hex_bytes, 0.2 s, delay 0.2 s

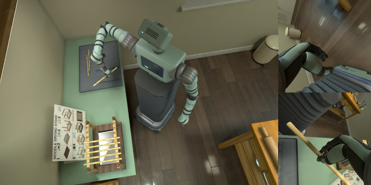R -351 1264 741, -23 97 1, 73 18 -65, 7, tips 13 28 106, 18 47 106, 4 47 106. L 326 1745 482, -35 92 20, -91 -28 -30, 30, tips 13 -18 104, 17 -61 105, 3 -60 105. Base. Camera 2300, -6 91 41, 100 6 0

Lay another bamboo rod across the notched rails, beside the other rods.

6179F97787767D895EFFF800800800800800800800800800800800800800800800A1B800800800800800800800800800800800800
